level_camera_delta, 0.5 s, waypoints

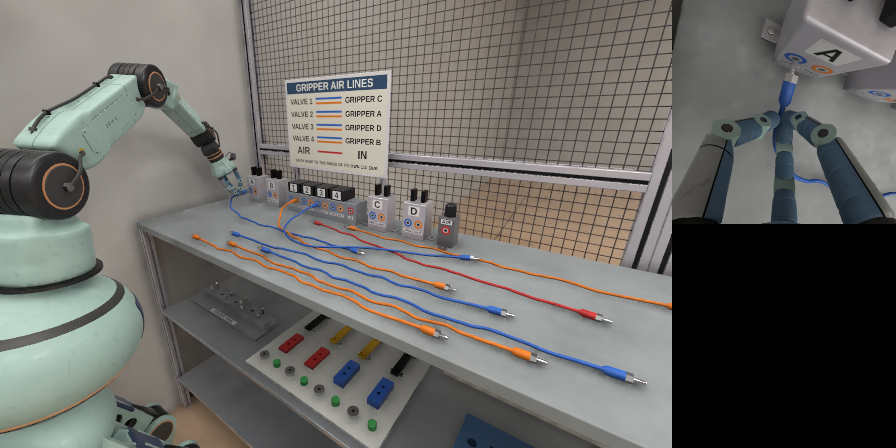R -405 307 1245, 33 92 24, 67 -5 -74, 0, tips 0 -14 147, 7 1 149, -3 3 148. Base. Camera 366, -1 34 94, 100 2 0

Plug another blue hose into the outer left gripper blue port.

R504502505500500500510t500514493i476490484m520488486 B500500500
